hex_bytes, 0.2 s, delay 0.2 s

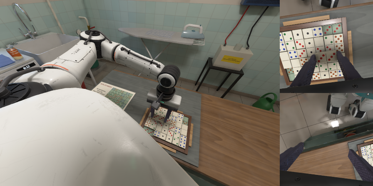R 314 264 -56, 0 100 0, -66 0 75, 128. L 98 465 277, 1 100 1, -91 0 40, 58. Base. Head 49 46. Camera 534, 0 72 69, 100 0 0

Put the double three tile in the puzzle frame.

80080080080080080000092387A81F800800800933800800800800800
